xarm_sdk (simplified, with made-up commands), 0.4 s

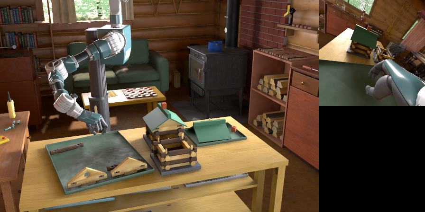R 84 -593 123, 16 21 -96, 98 7 18, 26, tips 15 26 124, 23 67 125, 7 67 126, -10 40 66, -21 39 60. Base. Camera 612 -2088 810, -14 93 -34, 99 14 -2
arm.set_servo_cartesian([84.3, -592.6, 123.3, 169.4, -11.4, 96.5])
arm.set_gripper_position(231)
arm.move_thumb(14.7, 26.3, 124.1)
arm.move_index(23.2, 67.3, 125.3)
arm.move_middle(6.7, 67.4, 125.5)
arm.move_ring(-9.7, 40.0, 65.8)
arm.move_little(-21.4, 39.1, 59.7)
base.move(0.0, 0.0, 0.0)

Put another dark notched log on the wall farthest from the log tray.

arm.set_servo_cartesian([34.0, -592.6, 119.6, 175.2, -7.9, 78.9])
arm.set_gripper_position(232)
arm.move_thumb(13.9, 26.7, 124.2)
arm.move_index(23.2, 66.9, 125.3)
arm.move_ring(-9.7, 40.1, 65.8)
arm.move_little(-20.8, 39.1, 58.9)
base.move(0.2, 0.1, 0.0)
